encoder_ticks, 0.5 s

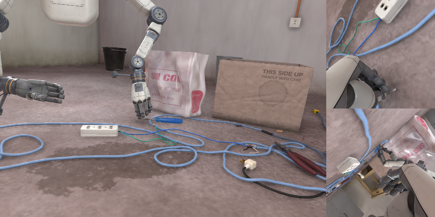R joints 26 20 -79 31 -5 66 -73, 391 -26 122, 74 67 3, -64 72 -28, 50, tips 15 14 124, 21 79 125, 4 79 125, -12 80 122, -27 82 109. L joints 14 55 -76 84 -4 -34 72, 290 308 31, -17 22 -96, -97 12 20, 0, tips 14 -47 123, 21 -53 126, 4 -53 125, -13 -49 121, -28 -51 109. Torso joints 15. Camera 1246 157 329, -93 25 -26, 24 97 7
2342,2275,1154,2406,1994,2797,1216,50,15,14,124,21,79,125,4,79,125,-12,80,122,-27,82,109,2211,2673,1182,3002,2005,1659,2867,0,14,-47,123,21,-53,126,4,-53,125,-13,-49,121,-28,-51,109,15

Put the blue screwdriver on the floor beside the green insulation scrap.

2342,2274,1154,2405,1994,2797,1216,50,15,14,125,21,79,125,4,80,125,-12,80,122,-27,82,109,2217,2702,1182,3020,2024,1669,2856,9,15,-31,124,21,-66,126,4,-65,126,-13,-66,122,-29,-65,110,15
